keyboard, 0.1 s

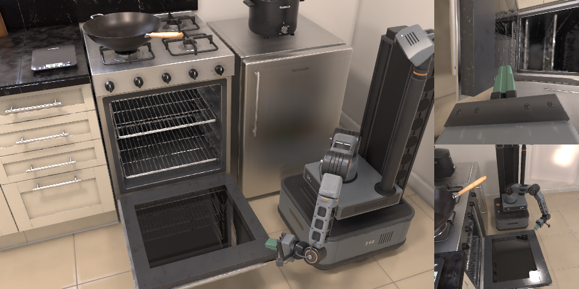R 201 1254 1110, -81 28 52, -23 -96 14, 0. Camera 1584, 0 57 82, 100 1 0

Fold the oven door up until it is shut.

> d10 f14 s13
